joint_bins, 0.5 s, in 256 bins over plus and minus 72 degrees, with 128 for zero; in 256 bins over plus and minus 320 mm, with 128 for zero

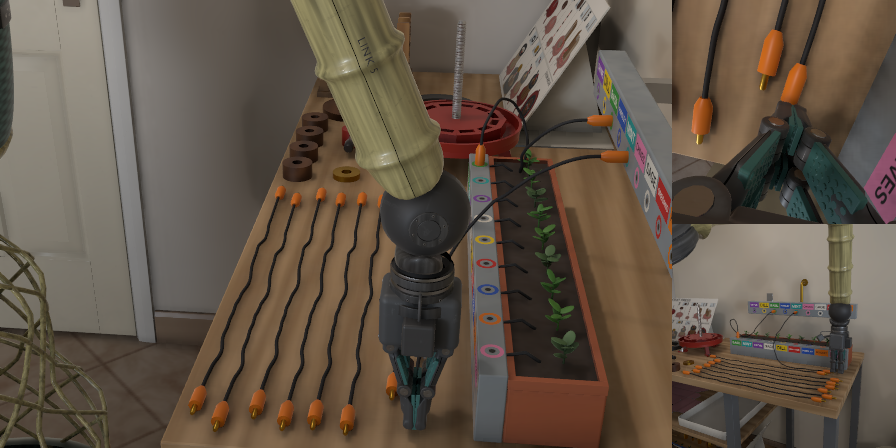R joints 125 28 -8 100 -22 -23 97, 676 -508 26, 0 1 -100, 97 -25 0, 0. Torso joints 707. Base. Camera 494 -1295 642, 11 89 -45, 99 -12 0

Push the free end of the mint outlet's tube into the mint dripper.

127 128 129 126 128 127 127 34 128 128 128 128
